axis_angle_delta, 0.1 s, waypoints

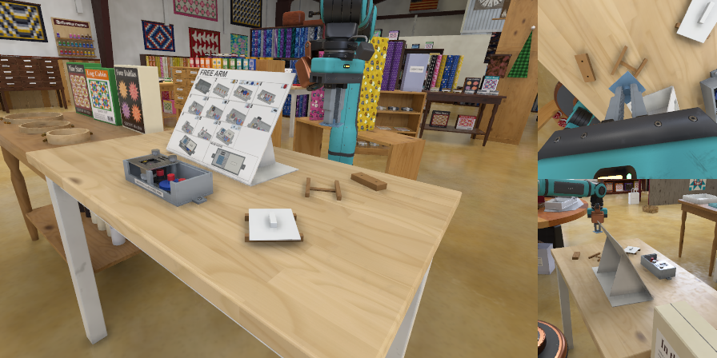R 584 152 178, -1 1 -100, 93 -37 -1, 13. Base. Camera 1200 398 277, -78 -52 -36, -56 82 4

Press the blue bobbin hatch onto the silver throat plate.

position: 7.4 -9.0 0.8; rotation: -0.88 -0.46 -0.11 0.4; gripper: 0.0
base: 0.0 0.0 0.0
